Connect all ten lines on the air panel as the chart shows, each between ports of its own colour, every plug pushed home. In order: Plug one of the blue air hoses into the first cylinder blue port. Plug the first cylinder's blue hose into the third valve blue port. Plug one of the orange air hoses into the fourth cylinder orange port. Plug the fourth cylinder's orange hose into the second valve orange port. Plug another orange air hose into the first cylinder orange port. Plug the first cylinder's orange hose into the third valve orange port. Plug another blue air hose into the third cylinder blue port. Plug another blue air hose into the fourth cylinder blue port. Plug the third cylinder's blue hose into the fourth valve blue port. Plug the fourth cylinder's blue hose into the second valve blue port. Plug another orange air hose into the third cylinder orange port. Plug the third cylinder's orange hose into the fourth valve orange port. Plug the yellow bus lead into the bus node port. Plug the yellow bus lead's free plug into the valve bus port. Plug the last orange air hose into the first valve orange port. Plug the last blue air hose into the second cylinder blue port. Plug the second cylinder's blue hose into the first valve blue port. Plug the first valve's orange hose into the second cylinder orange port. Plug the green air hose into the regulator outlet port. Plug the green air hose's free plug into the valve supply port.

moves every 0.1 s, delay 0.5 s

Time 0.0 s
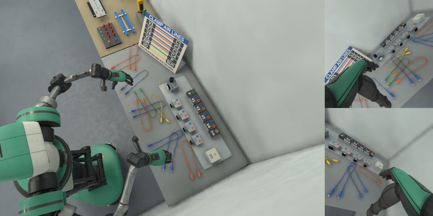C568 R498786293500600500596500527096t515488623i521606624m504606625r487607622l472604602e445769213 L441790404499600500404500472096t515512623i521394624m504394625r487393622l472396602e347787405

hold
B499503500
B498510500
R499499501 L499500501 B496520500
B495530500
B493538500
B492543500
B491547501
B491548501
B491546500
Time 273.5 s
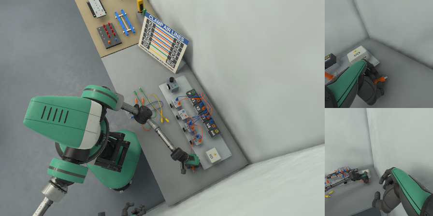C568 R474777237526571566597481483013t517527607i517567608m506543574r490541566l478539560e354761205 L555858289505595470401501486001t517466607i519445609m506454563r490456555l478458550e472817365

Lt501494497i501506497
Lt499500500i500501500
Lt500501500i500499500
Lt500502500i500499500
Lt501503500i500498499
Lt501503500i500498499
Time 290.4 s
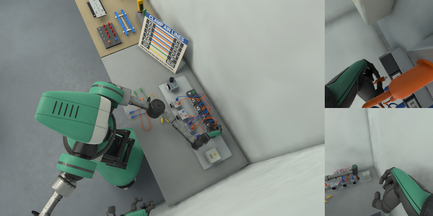C568 R483777242526571566597481483013t517527607i517567608m506543574r490541566l478539560e364761211 L591834358521525595403491524001t517466607i519443610m507456568r490458560l478460554e493798368

L500504500495500502500t501495497i501505497
L500504500496500501500i501506497
L500505501t501494497m500500499r500500499l500500499
L500506501i501507496m500500498r500500498
L499506501t501493497m500500497l500499498
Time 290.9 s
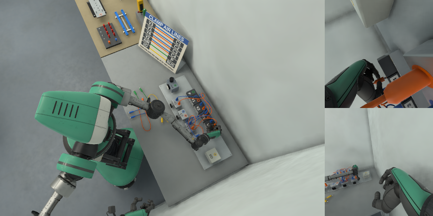C568 R483777242526571566597481483013t517527607i517567608m506543574r490541566l478539560e364761211 L591835357520528594403491523001t517466607i519443610m507456568r490458560l478460554e493798367

L500499500r499499498
L500497500m500499498r499499498l501499498
L500497501m500499498
hold
hold
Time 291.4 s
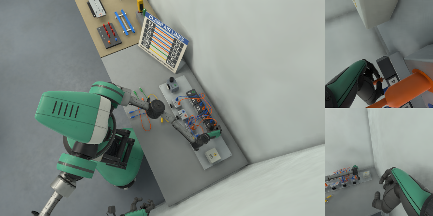C568 R483777242526571566597481483013t517527607i517567608m506543574r490541566l478539560e364761211 L591837357520532593403492524001t516466607i518443610m507456566r490458559l478460554e493798368

hold
Lt501491495i502510494m500500501
Lt502488494i503512493
hold
Lt501487493i500514491m500500499
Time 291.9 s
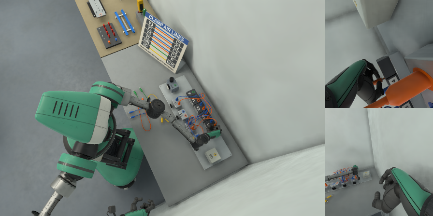C568 R483777242526571566597481483013t517527607i517567608m506543574r490541566l478539560e364761211 L591837357520532592403491524001t517466607i518443610m507455563r490458557l479458551e493798368

Lt501492496i497507496m500500499l500500499
Lt502491495i498508495l499500500
Lt503490495i501510494m500500501l500500501
Lt503489494i502512493r500500501
Lt503488493i502512492m500501502
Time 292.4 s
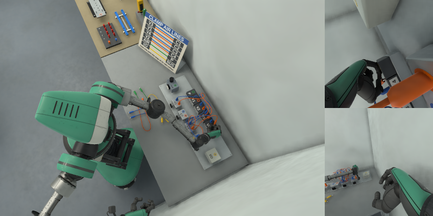C568 R483777242526571566597481483013t517527607i517567608m506543574r490541566l478539560e364761211 L592837357520532593403492524000t517459604i524450606m507455564r490458557l479458551e493798368

Lt503487492i502513491
Lt503488494i502511493m500500499r500499498l500500499
Lt502494497i501506496m500500497l500499498
Lt502499500i501502499r500499498
Lt502500500i501500500m500499499l501500500
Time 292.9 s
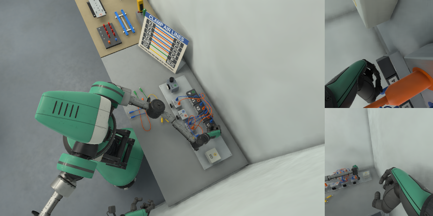C568 R483777242526571566597481483013t517527607i517567608m506543574r490541566l478539560e364761211 L591837357520532593403491524000t516459605i520450607m507455564r490458557l478458552e493798368

Lm500500502r500501502l501501502
Lt501500499i500500499m500500504r500502503l501502503
Lm500501504r500501503l501501503
Li500501499m500500503r500501502
Lm500500502r500500502
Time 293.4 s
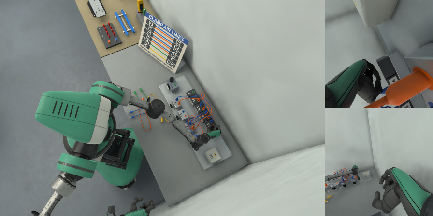C568 R483777242526571566597481483013t517527607i517567608m506543574r490541566l478539560e364761211 L591837357520532593403491524000t516459605i520449608m507456562r490457555l478458550e493798368

Lt501499500l500500501
Lr500500501
hold
hold
Li500502499
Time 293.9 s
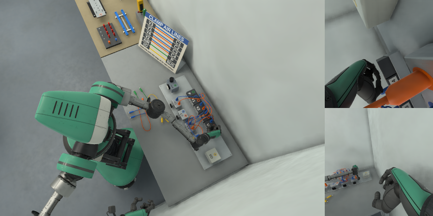C568 R483777242526571566597481483013t517527607i517567608m506543574r490541566l478539560e364761211 L591837357520532593403491524000t517460605i520448607m507456567r490458559l479459554e493798368

hold
hold
hold
hold
hold
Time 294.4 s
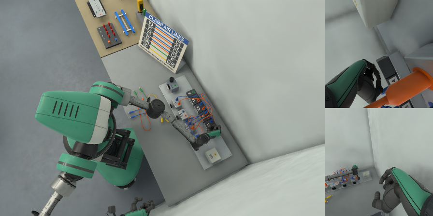C568 R483777242526571566597481483013t517527607i517567608m506543574r490541566l478539560e364761211 L591837357520532593403491524000t517460605i520448607m507456567r490458560l478459555e493798368

hold
hold
Li500501499m500500501
Lt501503500i500496500m500501502r500501501l501500501
Lt500509502i499489501m500501505r500502503l500500502
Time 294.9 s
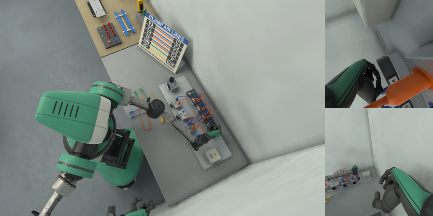C568 R483777242526571566597481483013t517527607i517567608m506543574r490541566l478539560e364761211 L591837357520532593403491524000t517460605i520449607m507456567r490458560l478459555e493798368

Lt500512501i499485501m500500506r500501505l500500503
Lt500510501i498489500l500500502
Lr500500502l500500502
Lt500501500r500500501
Li499500500l500501501
hold
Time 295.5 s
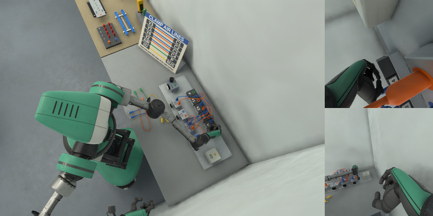C568 R483777242526571566597481483013t517527607i517567608m506543574r490541566l478539560e364761211 L591837357520532593403491524000t517464606i520444608m507457570r490460562l479460556e493798368

L500497500
L500493500l501501501
L499487500499501500500
L497482500497502501500
L494475500494505502500
L491469500490508503500
